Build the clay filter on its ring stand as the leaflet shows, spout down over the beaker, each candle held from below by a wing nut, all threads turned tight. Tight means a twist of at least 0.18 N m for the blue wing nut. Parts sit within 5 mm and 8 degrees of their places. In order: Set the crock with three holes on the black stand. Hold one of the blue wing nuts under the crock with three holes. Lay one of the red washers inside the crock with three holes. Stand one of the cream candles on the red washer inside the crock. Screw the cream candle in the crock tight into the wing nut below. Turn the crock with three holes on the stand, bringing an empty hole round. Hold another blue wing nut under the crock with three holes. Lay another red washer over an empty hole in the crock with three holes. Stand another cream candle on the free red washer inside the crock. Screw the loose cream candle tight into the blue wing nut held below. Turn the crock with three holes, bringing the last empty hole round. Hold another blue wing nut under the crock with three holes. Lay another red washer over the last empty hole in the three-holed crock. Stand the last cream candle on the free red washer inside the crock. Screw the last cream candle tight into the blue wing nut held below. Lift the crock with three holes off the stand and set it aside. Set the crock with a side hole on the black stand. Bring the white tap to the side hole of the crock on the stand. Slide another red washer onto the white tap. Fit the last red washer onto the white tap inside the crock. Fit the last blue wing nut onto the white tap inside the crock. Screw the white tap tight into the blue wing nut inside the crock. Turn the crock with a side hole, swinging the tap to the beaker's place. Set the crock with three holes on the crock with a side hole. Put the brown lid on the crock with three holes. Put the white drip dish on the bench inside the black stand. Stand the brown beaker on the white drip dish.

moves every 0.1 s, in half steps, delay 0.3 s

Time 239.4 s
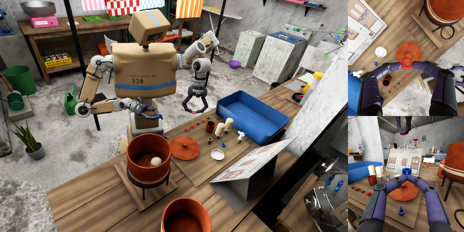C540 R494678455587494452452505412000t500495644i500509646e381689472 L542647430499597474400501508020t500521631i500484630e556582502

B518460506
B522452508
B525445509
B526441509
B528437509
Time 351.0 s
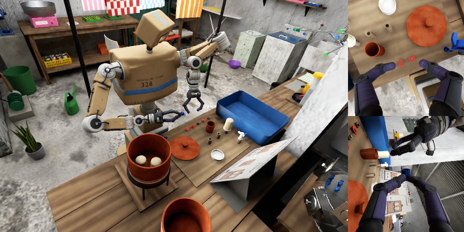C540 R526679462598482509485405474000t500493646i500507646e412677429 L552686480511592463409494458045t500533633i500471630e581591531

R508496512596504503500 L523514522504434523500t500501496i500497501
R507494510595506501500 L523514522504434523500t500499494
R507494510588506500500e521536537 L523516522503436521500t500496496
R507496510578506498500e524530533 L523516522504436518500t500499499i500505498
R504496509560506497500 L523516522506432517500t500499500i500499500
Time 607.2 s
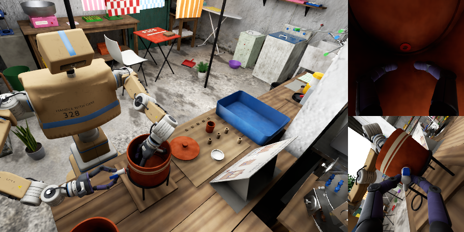C540 R455682360591493541527584453014t500485645i500515646e340661344 L475680374451587493514500401033t500525630i500475631e479642436

hold
hold
Re504506501 Le501504501
hold
hold
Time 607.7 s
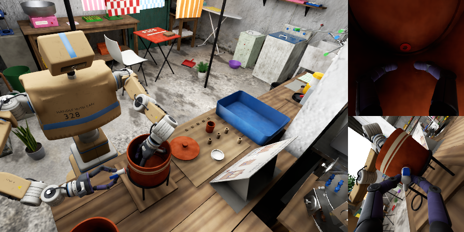C540 R455681360591493541527584453014t500485645i500515646e340661344 L475680374451587493514500401033t500525630i500475631e479642436

hold
hold
hold
hold
hold
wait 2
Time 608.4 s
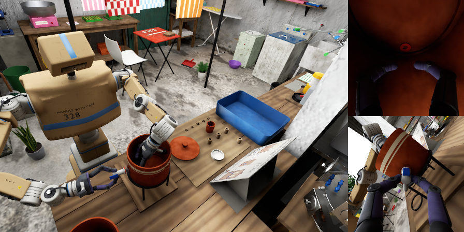C540 R455682360591493541527584453014t500485645i500515646e340661343 L475680374451587493514500401033t500525630i500475631e479643436

hold
L497500509
L499504507
L500506508
L500508508
L500510508e509502505
L500510506e509498505
L500508506
L499508507
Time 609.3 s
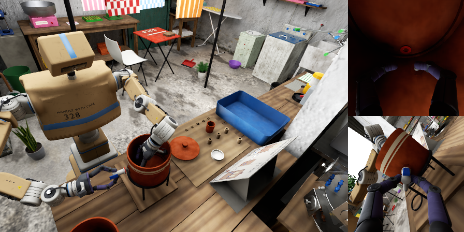C540 R455682360591493541527584453014t500485645i500515646e340661343 L476683374451587493514500401033t500525630i500475631e480644436

L499510510
L500510508
L499510507e504502504
L497510506e506500500
L497508506e503502503
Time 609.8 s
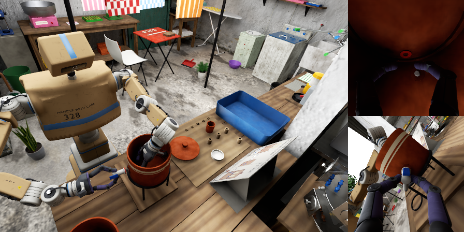C540 R455682360591493541527584453014t500485645i500515646e340661343 L477685374451587493514500401033t500525630i500475631e480645437

L496508507e502504504
L496508507
L497510509
L499510507
L497508506
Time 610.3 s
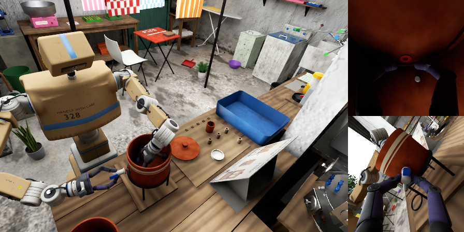C540 R455682360591493541527584453014t500485645i500515646e340661343 L477689374451587493514500401033t500525630i500475631e481645437

L497506506
L496504507
hold
hold
hold
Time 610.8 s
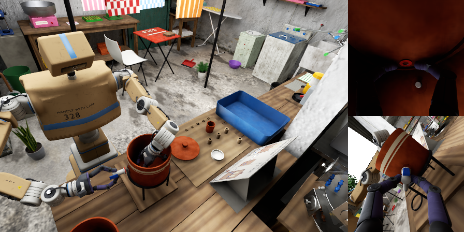C540 R455682360591493541527584453014t500485645i500515646e340661343 L477691374451587493514500401033t500525630i500476631e481647437

L497500506
L497502506
L497498506
hold
hold
hold
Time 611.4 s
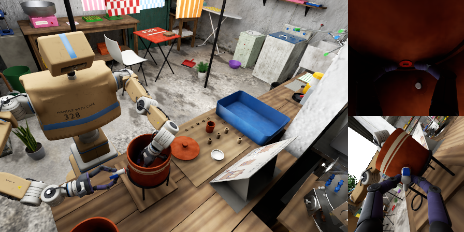C540 R455682360591493541527584453014t500485645i500515646e340661343 L477691374451587493514500401033t500525630i500475630e481647437

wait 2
Lt500498500i500503500
L497498509t500496500i500505500
hold
Lt500497500i500505500
L497498506t500497500i500505500
L497500506i500505500
Lt500497500i500505500
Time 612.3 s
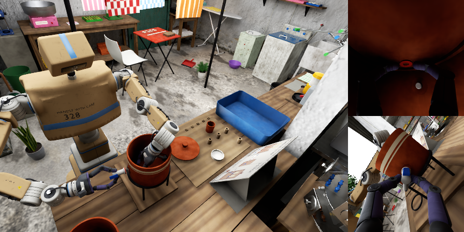C540 R455682360591493541527584453014t500485645i500515646e340661343 L477691374451587493514500401025t500521630i500479630e481647437

Lt500501500i500501500
Lt500499499i500504498
L496500507i500505497
Lt500497499i500506498
hold
L497498506499500501500
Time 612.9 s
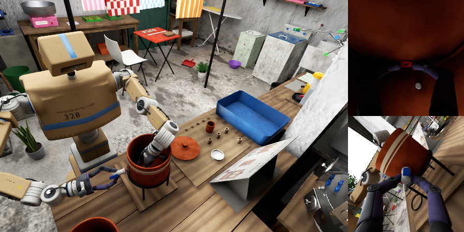C540 R455682360591493541527584453014t500485645i500515646e340661343 L477691374451587493514500401021t500520629i500483630e481647437

hold
hold
hold
L496492507
L496484507e504486501
L496478507i500505498e507478501
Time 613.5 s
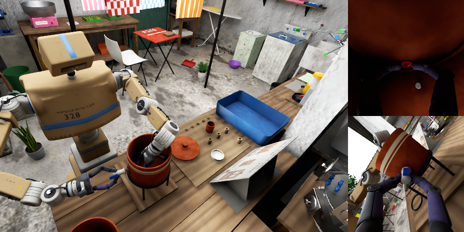C540 R455682360591493541527584453014t500485645i500515646e340661343 L477691374450586493514500401021t500520630i500483631e482647437

L497476509t500498499i500503499e506478505
L499468507
L497460506
L496456507i500503498
L496460507
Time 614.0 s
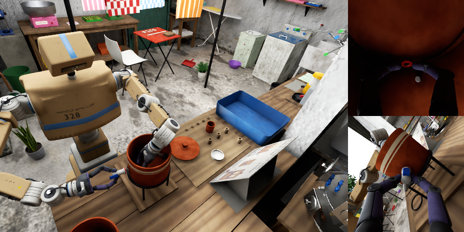C540 R455682360591493541527584453014t500485645i500515646e340661343 L477686374450586493514500401021t500520630i500483631e483642438

L496474507
hold
hold
hold
hold
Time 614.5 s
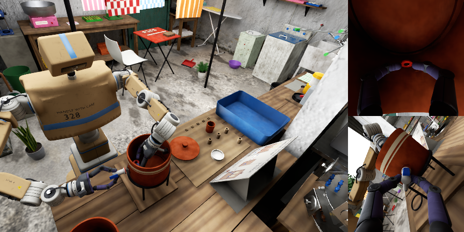C540 R455682360591493541527584453014t500485645i500515646e340661343 L476679374450586493514500401021t500520630i500483630e483637438

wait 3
L499496507
L499494507
L497494506
Re507500504 L496494507e499494499
L496492507e500492500
L499492507e501490501
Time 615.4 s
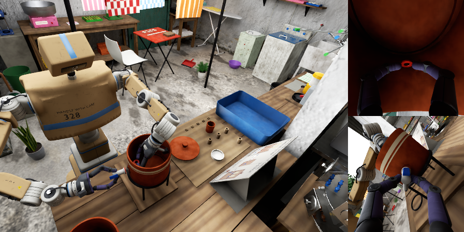C540 R455682360591493541527584453014t500485645i500515646e340661343 L477679374450586493514500401021t500520630i500483630e482637438

L499494507e499496501
L497490506
Re507500504 L496490507e497496497
L496488507e499494499
L496488507e500490500
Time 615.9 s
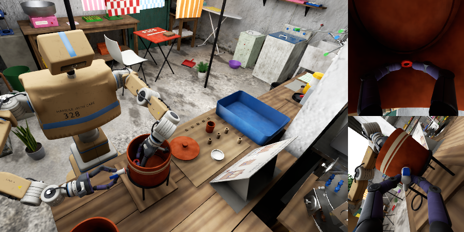C540 R455682360591493541527584453014t500485645i500515646e340661344 L477677374450586493514500401021t500520630i500483630e483634439

L496490507
Re509498505 L499488507e497492497
L499488507e497494497
L496488507e499492499
L496490507e499494499
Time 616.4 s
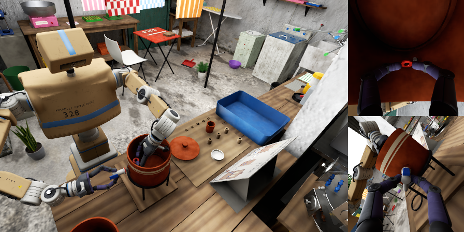C540 R455682360591493541527584453014t500485645i500515646e341660345 L477675374450586493514500401021t500520630i500483630e483632439

L499486507e497492500
L499486507e497490500
L496486507
Re509498505 L496486507e497492497
L496488507e500492497
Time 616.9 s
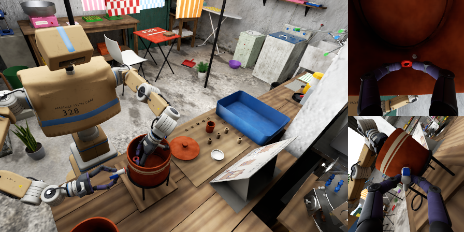C540 R455682360591493541527584453014t500485645i500515646e341659345 L477672374450586493514500401021t500520630i500483630e483628439

L499486507e499490499
L499488507e499492499
L496486507e499492499
L496488507e499492499
L496488507e499492499
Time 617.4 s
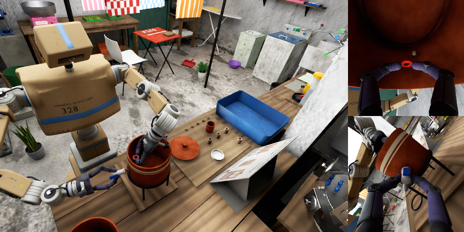C540 R455682360591493541527584453014t500485645i500515646e342658346 L477669374450586493514500401021t500520630i500483630e483625440

L496488507e497496497
L497488509e499496499
L497488506e498496496
L497490506
Re509500505 L496490507e497498497
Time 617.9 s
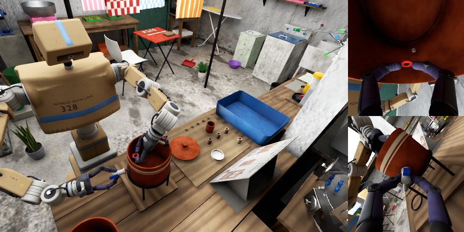C540 R455682360591493541527584453014t500485645i500515646e343657347 L477666374450586493514500401021t500520630i500483630e483622440

L497490509e499496499
L497490509
L496494507
Re506502505 L496492507e496500496
L496492507e497500497
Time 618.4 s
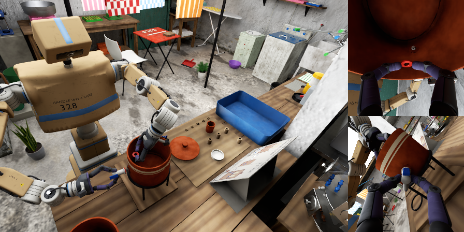C540 R455682360591493541527584453014t500485645i500515646e343656348 L477664374450586493514500401021t500520630i500483630e482619440

Le496502499
L497496509
hold
hold
L497496506
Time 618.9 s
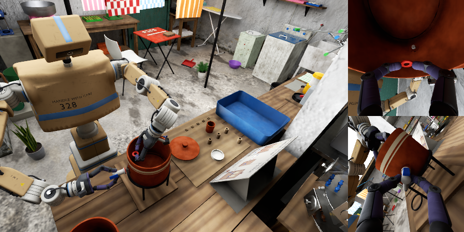C540 R455682360591493541527584453014t500485645i500515646e344656348 L477663374450586493514500401021t500520630i500483630e482619440

hold
hold
hold
hold
hold
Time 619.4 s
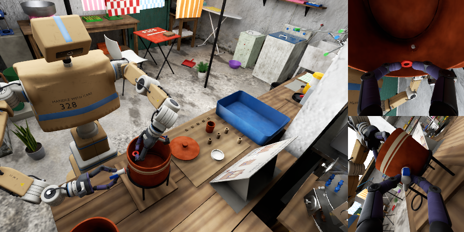C540 R455682360591493541527584453014t500485645i500515646e344656348 L477663374450586493514500401021t500520630i500483630e482619440

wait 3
R502496504 L503476523503494500500
R506496505 L511458532509484503500
R509496508 L509462528517466508500
R509496508 L503480517526448513500
R506496505 L502488510532438516500
R504496504 L500488506533438515500
R503496506 L499490504533440515500t500497498i500503499
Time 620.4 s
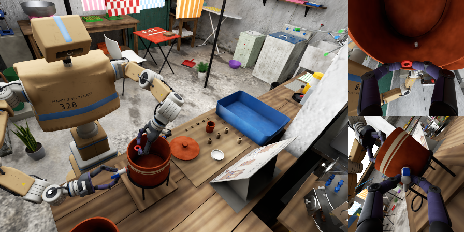C540 R457682360591493541527584453014t500485645i500515646e345656349 L479657378448585491536512408021t500520630i500483630e486611445

R503496506 L497490503534440516500t500496498i500504499
L499490501534440516500i500505498
L497492500536440515500i500506498
L499492499537440516500
L499492499536442517500
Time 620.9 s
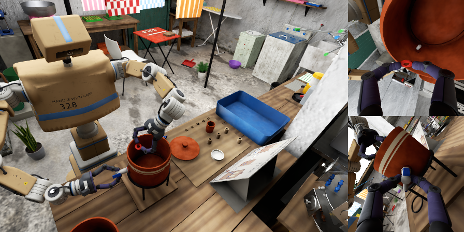C540 R458682361591493541527584453014t500485645i500515646e346656349 L479654377442580486574544449020t500520630i500483631e489606449

L499494499536442517500i500506497
L499494499539442517500
L497492500539444517500
L499492499539444517500
L499492499539444517500
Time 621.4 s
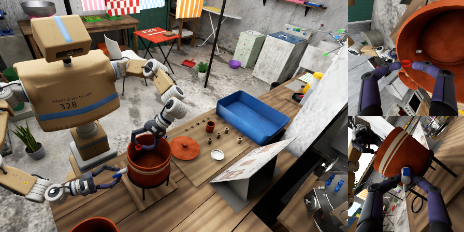C540 R458682361591493541527584453014t500485645i500515646e346656349 L479653376439576481575564516020t500520630i500483631e490603451

L497494497540444519500
L497494497540446519500
L497494497540446519500
L497494497540444519500
L497494497542444520500
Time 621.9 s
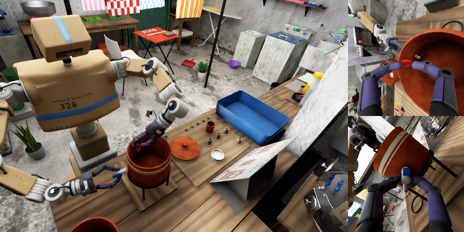C540 R458682361591493541527584453014t500485645i500515646e346656349 L479652374437574477546560566020t500520630i500483631e490603451

L497494497542446520500e492512485
L496494496542448520500
L496494496543446521500
L496494496542448520500
L497494497536456517500
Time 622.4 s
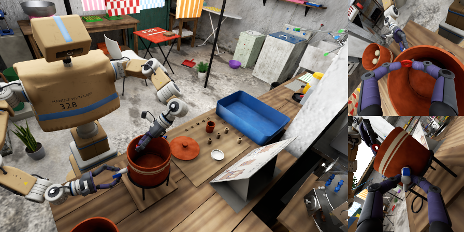C540 R458681361591493541527584453014t500485645i500515646e346656349 L479651372436572473490528596020t500520630i500483631e488603449

L497500497529464513500
L497526500517478508500
L494556503
L493570504t500497499
L493574504501500499500t500498499i500505497
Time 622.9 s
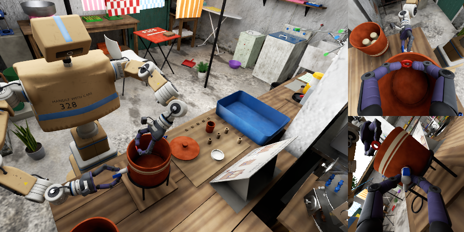C540 R458681361591493541527584453014t500485645i500515646e346656349 L479652370436571471459501591020t500520630i500483631e485606445

L496576504
L496574504500500497500t500498499
L497570506i500504498
L497564506
L499538504
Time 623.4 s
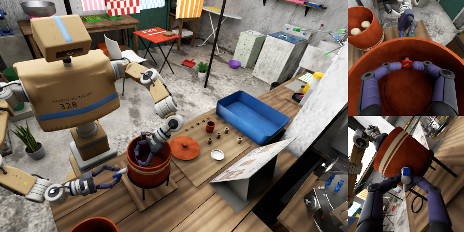C540 R458682361591493541527584453014t500485645i500515646e346656349 L478674369437572471459500591021t500520630i500483631e488615445

hold
hold
hold
hold
hold
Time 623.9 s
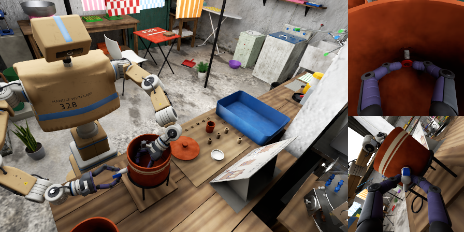C540 R458681361591493541527584453014t500485645i500515646e346656349 L478681369437572471459500591021t500520630i500483631e488621444

L497496503
hold
hold
hold
hold
hold
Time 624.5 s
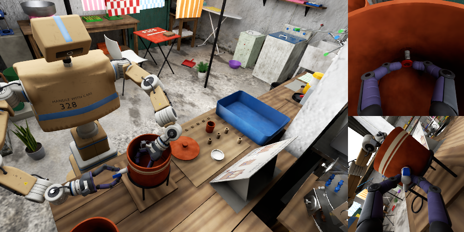C540 R458682361591493541527584453014t500485645i500515646e346656349 L478681369437572471459500591021t500520630i500483631e488621444

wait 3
L495498506500498503500
L492498506499498504500
L492498506e506504503
L492498506497500503500
hold
L496498504
hold
hold
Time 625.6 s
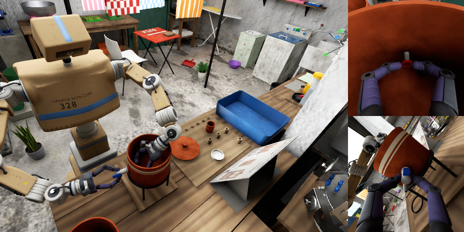C540 R458682361591493541527584453014t500485645i500515646e346656349 L477681369435570470458500591021t500520630i500483631e490621445

hold
hold
hold
hold
hold
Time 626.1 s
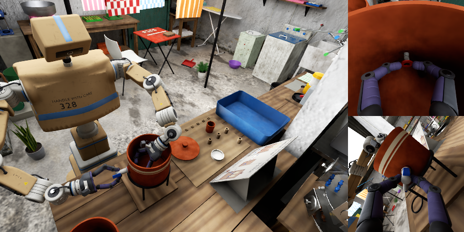C540 R458682361591493541527584453014t500485645i500515646e346656349 L477681369435570470458500591021t500520630i500483631e490621445

L496498504500500503500
L494498503
L492498503499500504500
hold
L493498504499500504500
L493498502497500506500
L492498503
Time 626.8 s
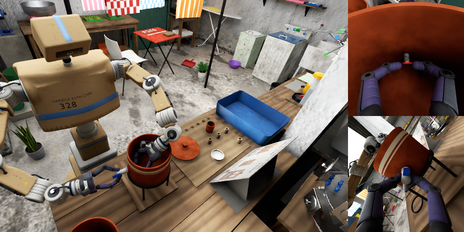C540 R458682361591493541527584453014t500485645i500515646e346656349 L476681369433568470458500591021t500521630i500483631e490622445

L492498503
hold
hold
L496496504t500497499
Lt500496499i500505498
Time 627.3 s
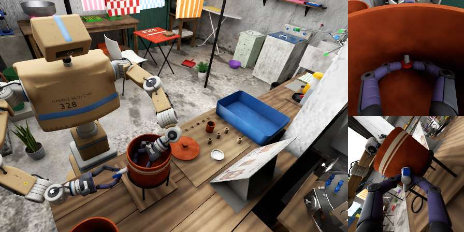C540 R458682361591493541527584453014t500485645i500515646e346656349 L475681368432566469458499591021t500521630i500483630e490623445

hold
Li500506497
hold
hold
Lt500496498
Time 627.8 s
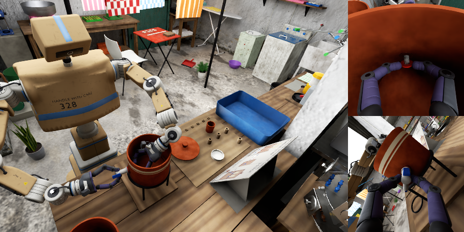C540 R458682361591493541527584453014t500485645i500515646e346656349 L475681368432566469458499591020t500520630i500483630e490623445

hold
L496496504499500499500
hold
L496494504
hold
L496494504
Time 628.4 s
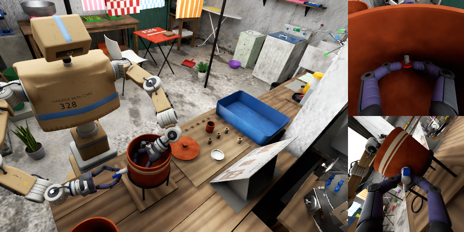C540 R458682361591493541527584453014t500485645i500515646e346656349 L475681368432566469458500591020t500521631i500484630e490623445

L497494506
hold
Li500505499
Lt500497498i500503499
hold
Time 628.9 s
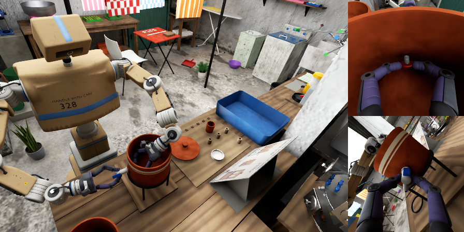C540 R458682361591493541527584453014t500485645i500515646e346656349 L475680368432566469458500591020t500521631i500484630e490622445

hold
hold
hold
hold
hold
